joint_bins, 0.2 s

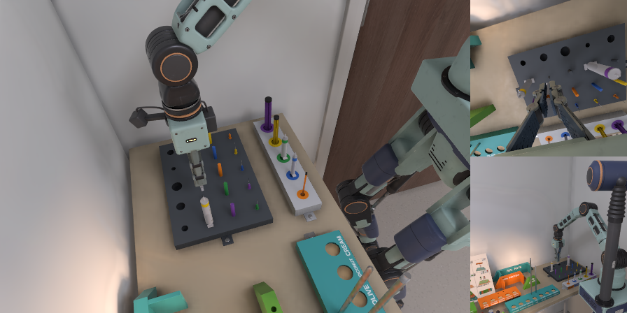R joints 5 50 16 82 -16 50 5, 611 51 96, 1 0 -100, 19 -98 0, 5. Torso joints 392. Base. Camera 538 466 608, -1 -67 -75, -99 9 -6

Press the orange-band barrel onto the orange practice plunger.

131 110 131 151 129 123 131 1 128 128 128 128
